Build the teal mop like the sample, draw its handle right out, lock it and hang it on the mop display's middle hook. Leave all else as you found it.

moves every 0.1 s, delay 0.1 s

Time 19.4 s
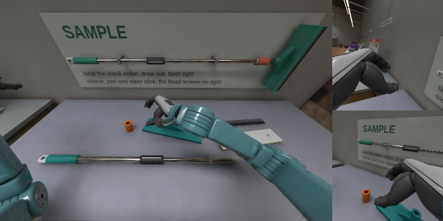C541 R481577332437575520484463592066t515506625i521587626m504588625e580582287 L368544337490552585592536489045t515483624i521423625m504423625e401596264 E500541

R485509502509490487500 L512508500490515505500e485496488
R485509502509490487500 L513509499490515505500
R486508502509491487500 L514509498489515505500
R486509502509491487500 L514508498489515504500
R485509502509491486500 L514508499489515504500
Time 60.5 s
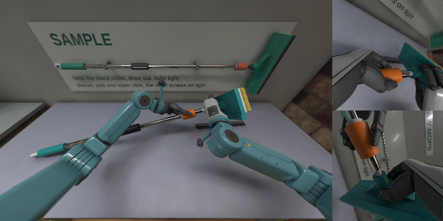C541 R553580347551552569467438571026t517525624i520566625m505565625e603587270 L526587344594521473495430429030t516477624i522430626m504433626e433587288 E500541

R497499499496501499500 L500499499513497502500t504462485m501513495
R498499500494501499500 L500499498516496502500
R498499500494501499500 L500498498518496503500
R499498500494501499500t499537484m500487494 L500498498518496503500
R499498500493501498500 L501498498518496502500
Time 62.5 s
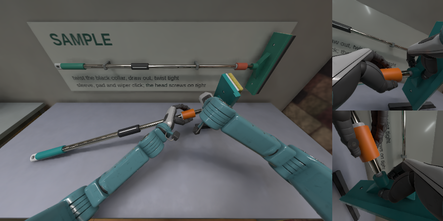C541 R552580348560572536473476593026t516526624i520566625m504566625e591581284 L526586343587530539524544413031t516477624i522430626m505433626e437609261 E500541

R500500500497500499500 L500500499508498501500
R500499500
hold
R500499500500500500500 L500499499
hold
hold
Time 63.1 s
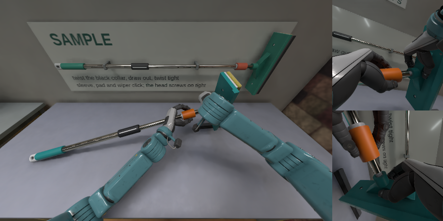C541 R552580348560573533473479594026t516526624i520567625m504566625e590580285 L526586343585527544525553419031t516477624i522430626m505433626e439611257 E500541

R500500499t498520494i501488497m500493497
Rt501500500i500499500m500499500
Rt500499500i500501500m500501500
Rt500499500i499501500m500501500
Rt499499500i500502500m500502500
Rt499498500i500503500m500503500
Rt499492499i500509500m500508499
Ri501509500m500508499
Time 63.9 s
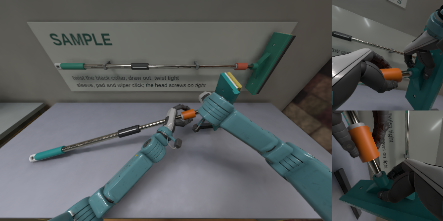C541 R552580347560572533473479594032t516522625i520570625m504569626e590580285 L526587343585527544525553419031t515477624i522431626m505433626e439611257 E500541

R500500500t500495500i501505500m500506500
Rt500499500
hold
Rt500501500
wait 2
R496495497t500498500i500502500m500502500
R491490495t500502500i500498500m500497500
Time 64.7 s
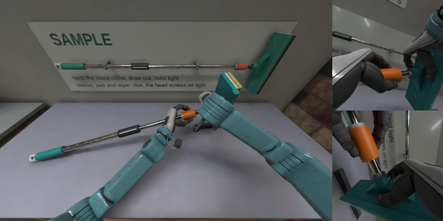C541 R552580347560572533473479594047t515516624i521578625m504577625e590580285 L526586343585527544525553419031t515477624i522431626m505433626e439611257 E500541

R486483492501499501500t500505500i500495500m500495500 Lt505463486i498526491
R483479490502499503500 L500498500500501500500
R486480491504497507500t500504500i500495500m500495500 L500498500498501500500
R490484493506495511500t500503500i500496500m500495500 L499498500494502499500
R494489495507494514500t500503500i500496500m500495500 L499498501489503498500
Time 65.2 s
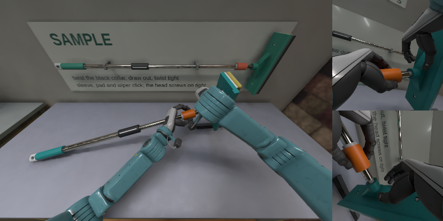C541 R545571344554575538471473592036t515521624i521572625m504571625e586579288 L526586343586528543525551417031t515478625i520431626m505433626e438610259 E500541

R495491495508493515500t500503500i500496500m500495500 L499498502486503498500
R495491496509493515500t500503500i500496500m500495500e514509487 L499498501483504498500
R496491496509493515500t500504500i500496500m500495500 L499498501482504497500
R496491496508493515500i500496500m500494500 L499498501481504497500e488484522
R496492496508493515500t499504500i501496500m500494500 L500498502481505497500
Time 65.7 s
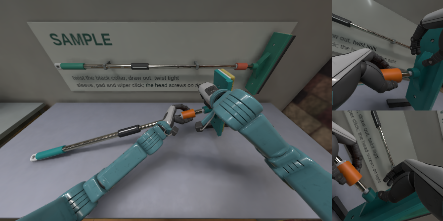C541 R541566342527579555471452583024t516525624i521566625m504563626e592584281 L526587343590534528521524405031t515478624i520431626m505433626e432604270 E500541

R498492496507493515500t499504500i501496500m500494500 L499498502481505497500
R500492497505492515500t500504500i500496500m500494499 L499499502481504497500
R503491498503492515500t500504500i500496500m500494499 L499498502481504497500
R505492499501492515500t500504500i500495500m500495500 L499498502481504497500
R507492499499492515500t500504500i500495500m500496500 L499499502482504497500
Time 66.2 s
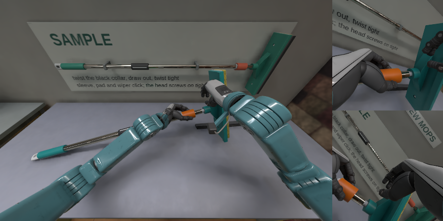C541 R540562341497577564476437574011t515531624i521560625m504554625e599589271 L526587344593536508513489402031t515478624i520431626m504433626e429597279 E500541

R509492500497491515500t500504500i500495500 L499499502482504497500
R511492500495491515500t500504500i500495500 L499499502481504497500e498486514
R512492500494491515500t500504500i500495500 L500499502481505497500
R512493501493492515500t500505500 L500500502482504497500
R512494501492492514500t500505500 L500499501483504497500
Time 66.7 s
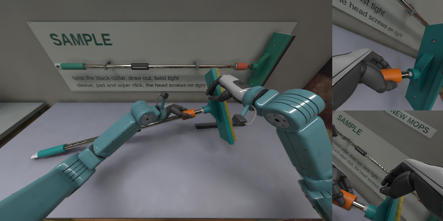C541 R544558341466576555481437575000t515537624i521552626m504551625e607587264 L526587344595530490504456410031t514477624i520431626m504432626e429591285 E500541

R511495501491493513500t500505500 L500499500487503498500
R511496501490495513500t500501499i500498499 L499499500492502498500
R510498501489496513500t501509497i499492497m500497499 L499499500496501499500
R510499501487497512500t502521491i498485494m501493497
R509500502486498511500t502515495i499490496m501495498
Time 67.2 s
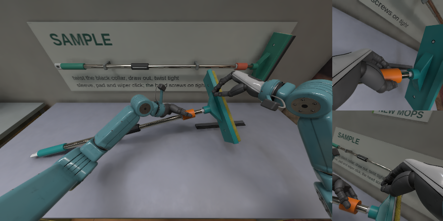C541 R549556341443573537487448584000t515541624i521550625m504549624e611585262 L526587344595525481499441419031t514477624i520431626m504432626e430589287 E500541

R509500502485498511500t501505498i500495498m500499500
R509501501485498510500t501500499i501498499m499501500
R509501501485499510500
R508501501485499510500
R508501502484499511500
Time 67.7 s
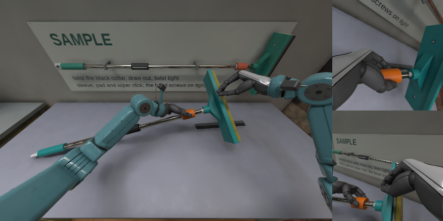C541 R553556341429569518492468594000t515541623i522550625m504549624e611583264 L526587344595525481499441419031t514477624i520431626m504432626e430589287 E500541

R508502502485499510500
R508502501487499509500
R506501500490499507500
R504501500493499504500
R501500500497500502500
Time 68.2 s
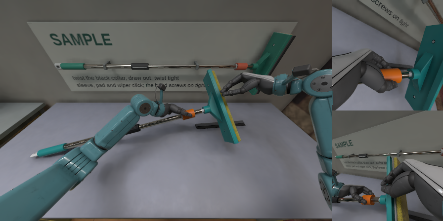C541 R557556341418557499494492599000t515541623i522550625m504549624e611581266 L526587344595525481499441419031t514477624i520431626m504432626e430589287 E500541

R500500500
hold
hold
R496499516500501499500
R493499533
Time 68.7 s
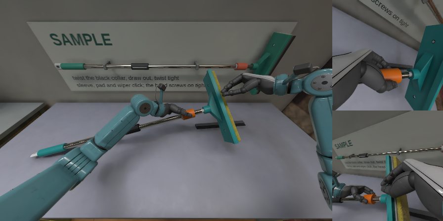C541 R557556342417556499494493600000t515541623i522550625m504549624e611581266 L526587344595525481499441419031t514477624i520431626m504432626e430589287 E500541

R493505545500501499500
R496514548
R499526546500501500500m500501501 Lt505465487m500514494
R502535540
R505544530
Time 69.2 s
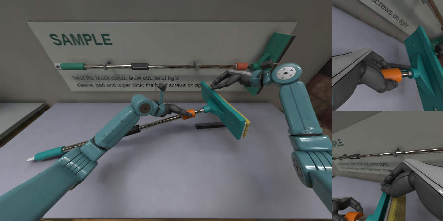C541 R555566367417556499495494600000t515540623i522550625m504549624e600577280 L526587344595525481499441419031t516477624i520430626m503433626e430589286 E500541

R508549519
R511552505i499497499
R513552493t500503500i499498499
R514547481
R514541470
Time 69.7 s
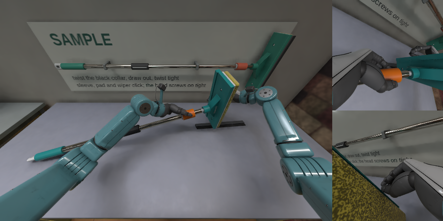C541 R560592368418557500495494600000t515541624i521551625m504549625e598586275 L526587344595525481499441419031t516477624i520430626m503433626e430589286 E500541

R513532460
R511523453
R509510449 Lt503464487m501512495
R506499447
R503486448
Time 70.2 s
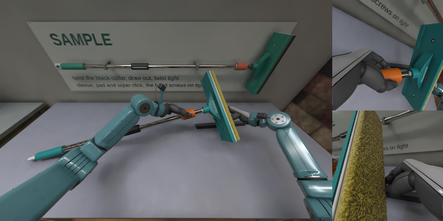C541 R566602344418557501496494600000t514541624i521551625m504549625e607596250 L526587344595525481499441419031t515477624i520430626m503432626e430589286 E500541

R500475452
R496464460t501508497i500493498m501498499
R493457469t503521491i498484493m501494497
R491452482t505532483i497477488m501490494
R488449493t505531483
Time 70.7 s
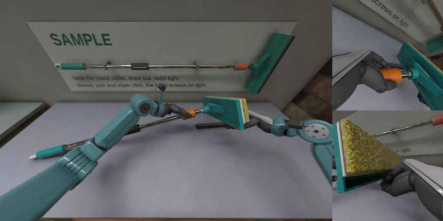C541 R564583325418557500496494600000t514546622i524547624m505548624e616591237 L526587344595525481499441419031t514477624i520430626m503432626e430589287 E500541

R487449506i495482490m500490494
R486451517i496481489
R486458530t505523487i497482491m499491495
R486466539t503516491i498487494m497494497
R488478546t501509495i499492496m497497498
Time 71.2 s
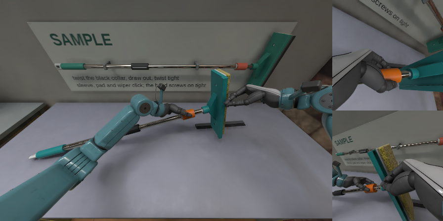C541 R557560336418557499495494600000t513547622i520549625m505549625e618579258 L526587344595525481500441419031t514477624i520430626m503432626e430589287 E500541

R489488551t501501498i502497499m498500500
R492501552t502495501i503501501m499503502
R495512551t500495501i501502501
R499525546
R503535540m500501500
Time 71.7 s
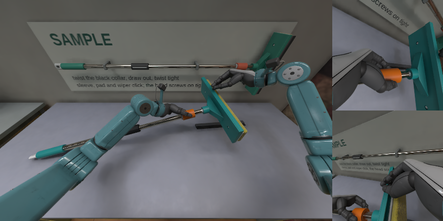C541 R553562362417556499495494600000t513542622i523550626m503551626e605575278 L526587344595525481500441419031t514477624i520430626m503432626e430589286 E500541

R506545530t501504498i500496499m500499499
R509549519t503517492i498487494m501493496
R511552506t505528485i497479489m502489494
R513551494t504520490i496487493m501492496
R514547481t502508496i498495498m501495497
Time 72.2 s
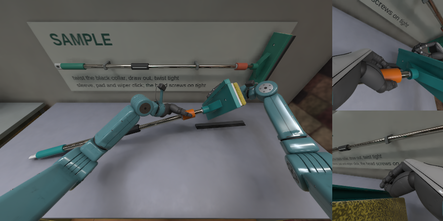C541 R558587370417556499495494600000t512550619i520544623m502550625e600582277 L526587344595525481499441419031t514477624i520430626m503432626e430589286 E500541

R514542470t502500499i503499500m502497498
R513533460t501493502i504504502m502499500
R511523453t499491503i502507503m501500501
R508511449t499492502
R506499447t498492502
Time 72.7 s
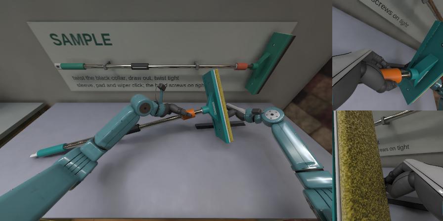C541 R564603349418557500496494600000t513548619i523548625m503550626e608592255 L526587344595525481499441419031t514477624i520430626m503432626e430589286 E500541

R503486448
R500475452m501500500
R497465460i500501500
R494457469t501510495i499493497m501495497
R490451481t502519491i498488494m501492495
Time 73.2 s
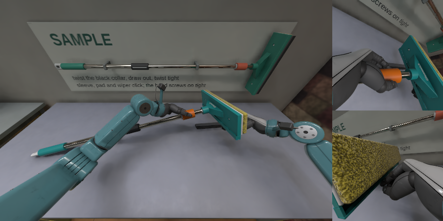C541 R564588327418557501496494600000t512542620i523546624m504550626e619587235 L526587344595525481499441419031t514477624i520430626m503432626e430589287 E500541

R488449493t501516493i498492496m501494496
R487449506t501506498i499502501m500497498
R486451518t500497501i500508503m500499500
R486458530t500495502i500508503m500499500
R487466539
